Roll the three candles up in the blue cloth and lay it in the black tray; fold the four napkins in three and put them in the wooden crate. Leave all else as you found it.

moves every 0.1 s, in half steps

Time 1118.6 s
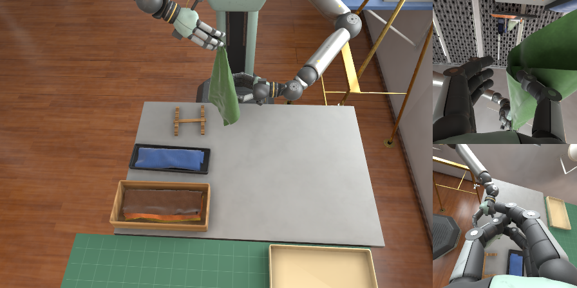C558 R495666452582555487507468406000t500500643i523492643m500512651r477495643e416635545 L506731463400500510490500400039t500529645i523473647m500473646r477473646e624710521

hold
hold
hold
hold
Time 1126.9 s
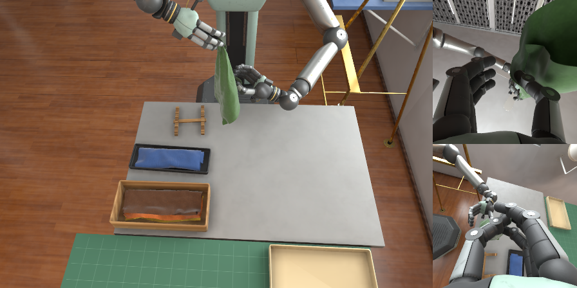C558 R495666452582555487507468406000t500500643i523492643m500512651r477495643e416635545 L511722469411459521477500403031t500525645i523476647m500476647r477476646e618730526

L510496495
L510496495i500501500m500501500r500501500
L508496495
L508498495
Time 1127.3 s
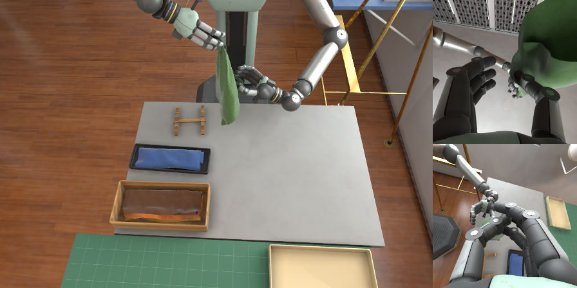C558 R495666452582555487507468406000t500500643i523492643m500512651r477495643e416635545 L513722467411459521477500403030t500525645i523477647m500477647r477477646e618729526

L506498498
L504498500
L502496500
hold
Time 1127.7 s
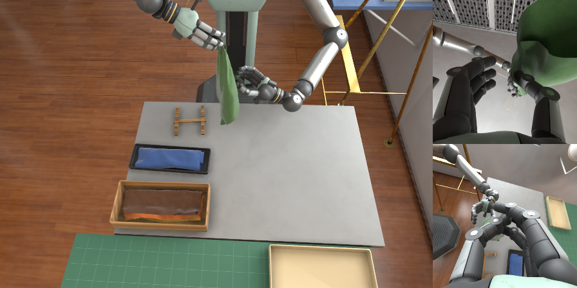C558 R495666452582555487507468406000t500500643i523492643m500512651r477495643e416635545 L514722467411459521477500403030t500525645i523477647m500477647r477477646e618729526

L500498502500502500500
hold
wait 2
Lt500499500i500502500m500502500r500501500
L498496500t500496500i500505500m500505500r500504500
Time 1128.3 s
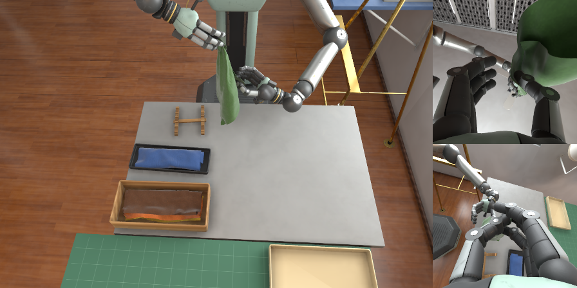C558 R495666452582555487507468406000t500500643i523492643m500512651r477495643e416635545 L514722467411459522476500403028t500524645i523478646m500478647r477478646e618729526

L498496498m500505500
L500496496t500496500i500505500m500505500r500504500
L500496496t500496500i500505500m500505500r500504500
Lt500496500i500505500m500505500r500504500
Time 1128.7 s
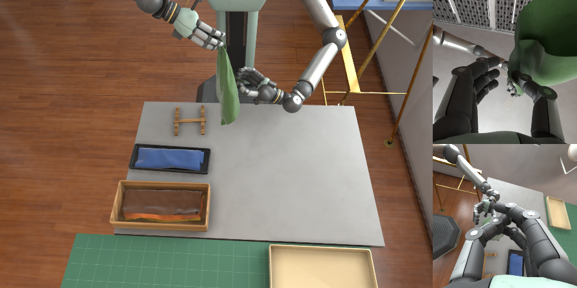C558 R495666452582555487507468406000t500500643i523492643m500512651r477495643e416635545 L514721465411459522476500403018t500520645i523484647m500484647r477483646e617729525

L498498498t500496500i500505500m500505500r500504500
L500498498t500496500i500505500m500505500r500504500
Lt500496500i500505500m500505500r500504500
Lt500496500i500505500m500505500r500504500
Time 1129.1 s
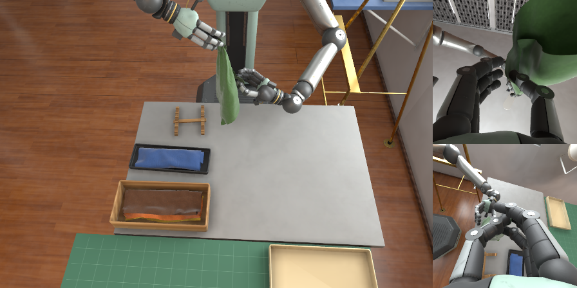C558 R495666452582555487507468406000t500500643i523492643m500512651r477495643e416635545 L514721465411459522476500403008t500516645i523490647m500490647r477487646e617729525

Lt500496500i500505500m500505500r500504500
Lt500496500i500505500m500505500r500504500
L498498502t500496500i500505500m500505500r500504500
Lt500496500i500505500m500506500r500504500
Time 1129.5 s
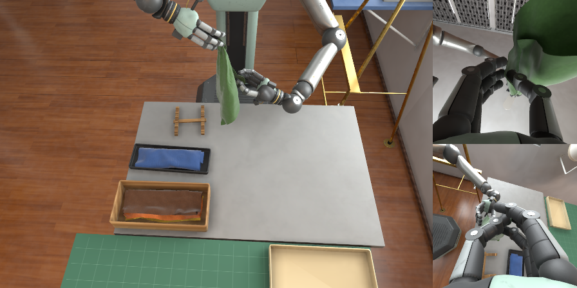C558 R495666452582555487507468406000t500500643i523492643m500512651r477495643e416635545 L514721465411459522476500403000t500512645i523495647m500495647r477492646e617729525

L500498502t500495500i500505500r500504500
Lm500505499r500504500
Lt500493499r500505500
Lt500498499m500504498r500505500
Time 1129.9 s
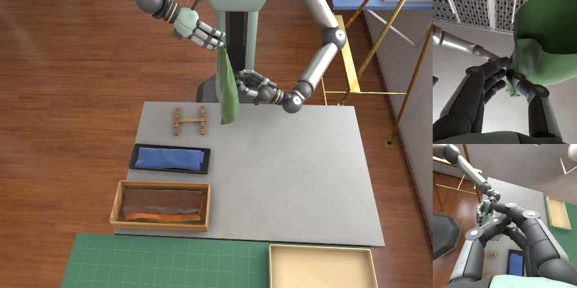C558 R495666452582555487507468406000t500500643i523492643m500512651r477495643e416635545 L514721465411459522476500403000t500511646i523499647m500495649r477496647e617729525

Lt500496499i500501500m500505498r500500499
Lt500490495i500504498m500509496r500502498
Lt500484493i500507497m500512495r500504498
Lt500481491i500508496m500514494r500506498
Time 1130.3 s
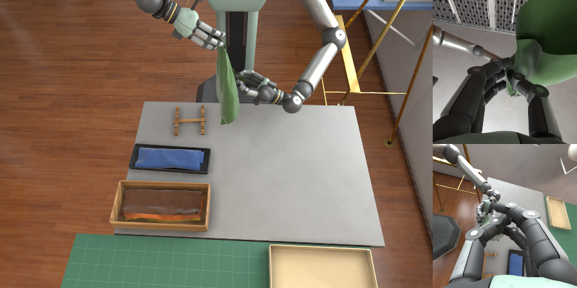C558 R495666452582555487507468406000t500500643i523492643m500512651r477495643e416635545 L514721465411459522476500403000t500509646i523504645m500494649r477500645e617729525

Lt500482491r500505498
hold
hold
hold
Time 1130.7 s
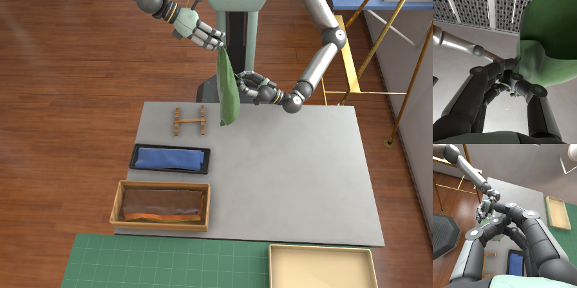C558 R495666452582555487507468406000t500500643i523492643m500512651r477495643e416635545 L514721465411459522476500403000t500506644i523508643m500493649r477503643e617729525

hold
hold
hold
hold
hold
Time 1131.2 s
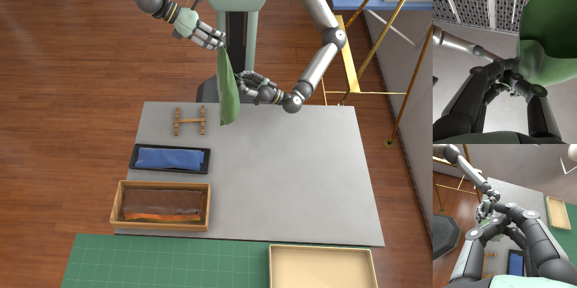C558 R495666452582555487507468406000t500500643i523492643m500512651r477495643e416635545 L514721465411459522476500403000t500506644i523508643m500493649r477504643e617729525

hold
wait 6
R500500504504504500500 L502496504498498498500
R498500506508508501500 L508496503498498494500
R499500508514512501500 L512494503497498490500
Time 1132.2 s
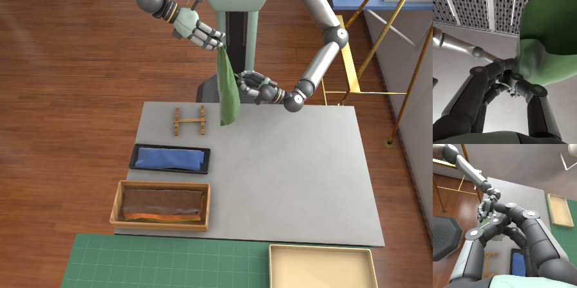C558 R495667452581556486503472404000t500500643i523492643m500512651r477495643e416634545 L515721465410462521477500403000t500506644i523508643m500493649r477504643e618728525

R499500508518516503500 L516490503495498488500
R497502508520520502500 L518492505495496486500
R497502508524522502500 L520490504495496486500
R497502510526522502500 L520490504495496486500
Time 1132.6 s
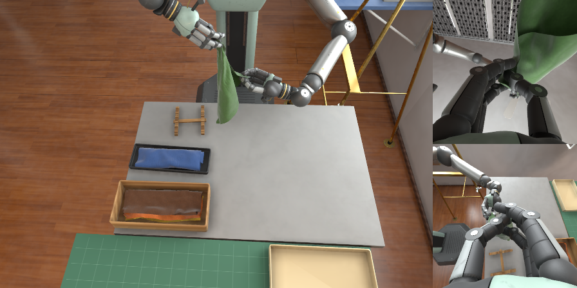C558 R494668454579560484489489401000t500500643i523492643m500512651r477495643e416632547 L519719465406472520479498402000t500506644i523508643m500492649r477504643e625721526

R499502510524522502500 L520490502495496484500e526456500
R499504510524522502500 L518492505495496484500
R497504510524522502500 L518490505495496484500
R499504510522524502500 L518490505495496484500
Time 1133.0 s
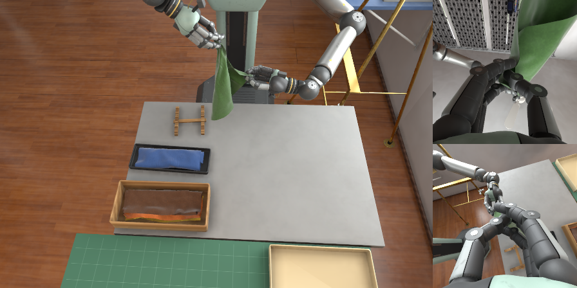C558 R494669455575564483472507404000t500500643i523492643m500512651r477495643e416631549 L523718466403483518482497402000t500506644i523508643m500492649r477504643e631712527

R499504510522524502500 L518488503495496484500
R499504510522524502500 L520488504495496484500
R499504508522524500500 L518488505495496484500
R499504508522524500500 L518490503495496484500
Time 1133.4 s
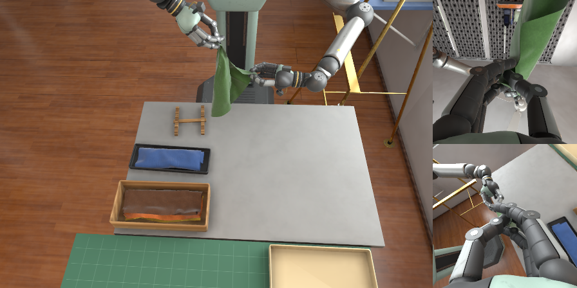C558 R494670456571567481455523413000t500500643i523492643m500512651r477495643e416629551 L527716466401495515485495401000t500506644i523508643m500492649r477504643e636704529

R499504508522524500500e498504494 L516490503495496484500
R499506510522524500500e495508492 L516488505495496484500
R497506510520526500500e498506496 L516488505495496484500
R499506510520526502500 L514486505495496484500
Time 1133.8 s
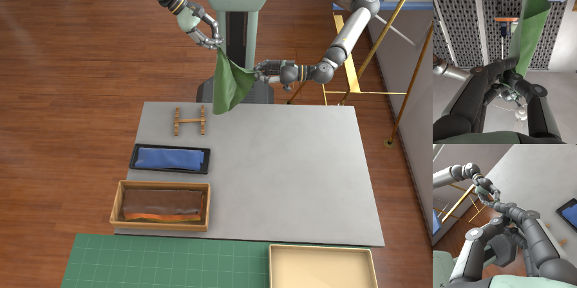C558 R493672458567571479440535428000t500500643i523492643m500512651r477495643e415630551 L530715467401507512487493401000t500506644i523508643m500492649r477504643e640696532

R501504510520526502500 L516486503495496484500
R501506510520526500500 L516488503495496484500
R499508508520526500500 L514488505495496486500
R499508508520526498500 L514488505495496484500
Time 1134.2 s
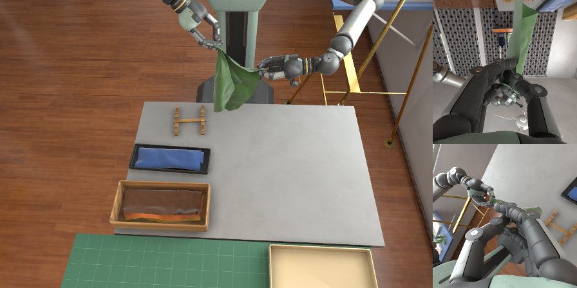C558 R494674459563574478428545447000t500500643i523492643m500512651r477495643e416629552 L534713467402518508490491401000t500506644i523508643m500492649r477504643e643690534

R501506508518528499500 L514488505495496484500
R499506510518528501500 L514486503495496484500
R501506510518528501500 L514486503495496484500
R501508508518526499500 L512486505495496484500
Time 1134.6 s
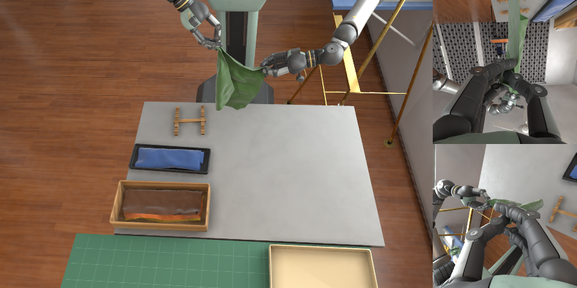C558 R494675460559577476420551467000t500500643i523492643m500512651r477495643e416628552 L537711467404528505491488401000t500506644i523508643m500492649r477504643e644684537

R499508508518526499500 L512488505495496486500
R498504506512516499500 L506492504497498490500
hold
hold
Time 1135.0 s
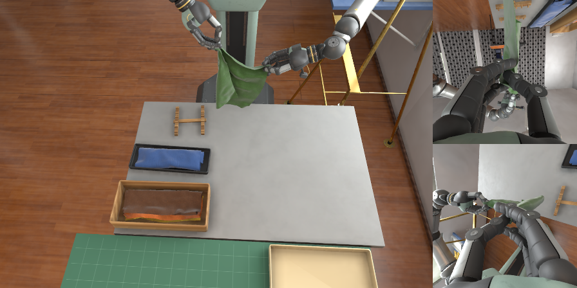C558 R494677461557579475418554482000t500500643i523492643m500512651r477495643e416628552 L539710467406535502492487401000t500506644i523508643m500492649r477504643e645681538

hold
hold
hold
hold
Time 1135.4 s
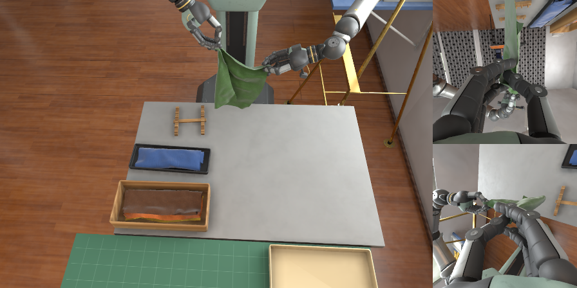C558 R494677461557579476418554482000t500500643i523492643m500512651r477495643e416628552 L539710467406535503492487401000t500506644i523508643m500492649r477504643e645681538

hold
hold
hold
hold
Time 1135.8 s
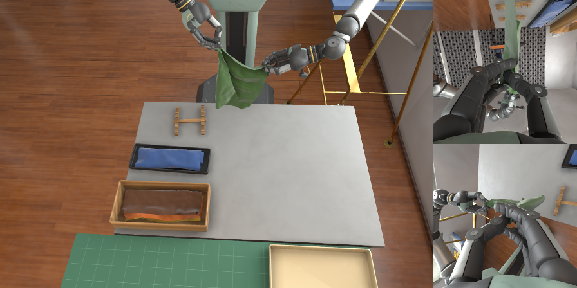C558 R494677461557579476418554482000t500500643i523492643m500512651r477495643e416628552 L539710467406535503492487401000t500506644i523508643m500492649r477504643e645681538

R498502506506512500500 L504492502496500494500
R497506508512524499500 L510488503493498489500
R497508510516530499500 L512486505495496484500
R499508510516530499500 L512486505495496484500
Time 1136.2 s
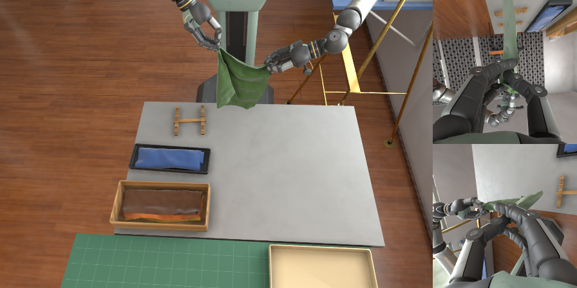C558 R494678462553580473417555501000t500500643i523492643m500512651r477495643e416628552 L541708467410543499493484402000t500506644i523508643m500492649r477504643e645678539

R503510510516528499500 L510486503495496484500
R501510508516530499500 L510488503495496484500
R501508508516530499500 L510488503495496484500
R501508508514530499500 L510486505495496484500
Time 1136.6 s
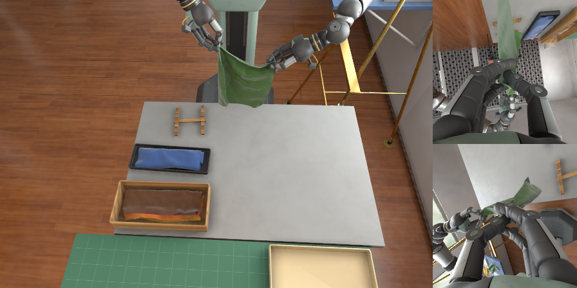C558 R494681463548583472420555526000t500500643i523492643m500512651r477495643e417628551 L544706468415553495494480402000t500506644i523508643m500492650r477504643e645674540

R501510510514530497500 L510484505495496484500
R501510510514530497500 L510486505495496484500e494470502
R499510508514530497500 L510486503495496484500
R501510510512530499500 L510486503495496484500
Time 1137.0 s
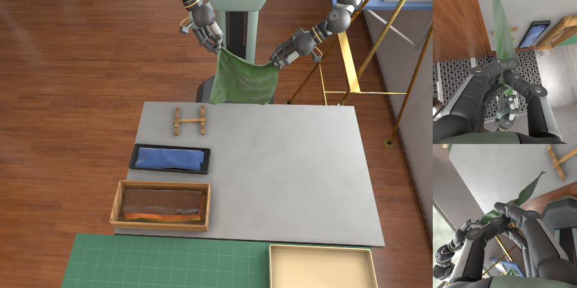C558 R494683465543585470430552549000t500500643i523492643m500512651r477495643e417628550 L546703468422562490495477403000t500506644i523508643m500492650r477504643e645668541

R501510510512530499500 L508486505495496484500
R503508510512530497500 L508486505495496484500
R501510510512530495500 L508486503495496484500
R501510510512530497500 L508486503495496484500
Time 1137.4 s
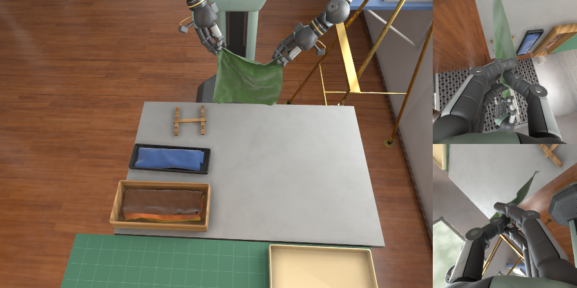C558 R495686467538587469445549568000t500500643i523492643m500512651r477495643e418629550 L549701468430570485495474404000t500505644i523508643m500492650r477504643e644663542

R501512510510532497500e510496495 L508484503495496484500
R503512510510532497500 L508486505495496484500
R503510510510532497500 L508486505495494484500
R503510510510530495500 L506486504495494486500
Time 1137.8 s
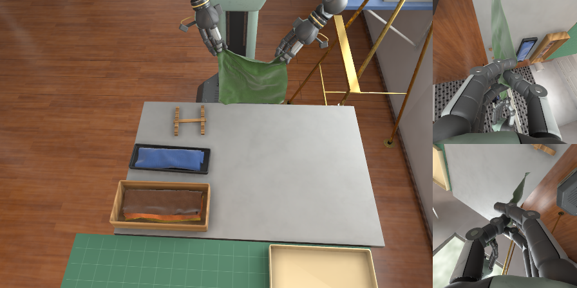C558 R496689468533589467464544583000t500500642i523492643m500512651r477495643e420628549 L551699468439577479495471405000t500505644i523508643m500492650r477504643e642659542

R501512510510530495500 L506486504495496484500
R501512510510532495500 L506486504495496484500
R503512510508532495500 L506484504495496484500
R505510512506532496500 L506484506497496484500
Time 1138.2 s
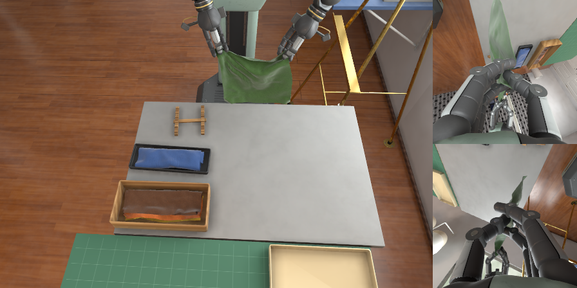C558 R496692470528590466487539591000t500501642i523492643m500512651r477495643e421629547 L553696468449582475494468406000t500505644i523508643m500492650r477504643e640654542

R503510512508530497500 L506486506497496486500
R503508510508526497500 L504488504495496488500
R502506506504520498500 L502492502495498490500
R500504504502514498500 L502492502497498492500
